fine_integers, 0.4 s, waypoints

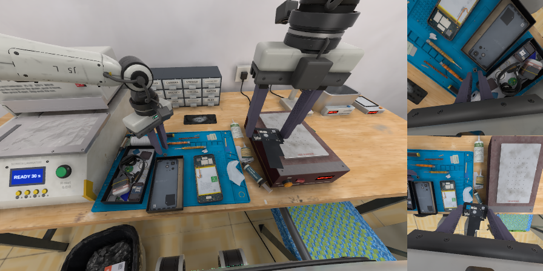R 359 -170 205, 0 0 -100, -15 -99 0, 70. L 467 115 40, 0 0 -100, -77 64 0, 17. Base. Head -5 46. Camera 150 -7 418, 70 -6 -72, -9 -100 0
35879,-17016,20495,31315,-2289,40,6956,46691,11526,4017,-13290,28454,-26,1700,0,0,0,-863,7988

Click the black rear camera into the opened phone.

35885,-17014,20464,31317,-2289,38,6653,46600,11433,1874,-13102,28565,10,1700,-12,1,-1,-863,7984
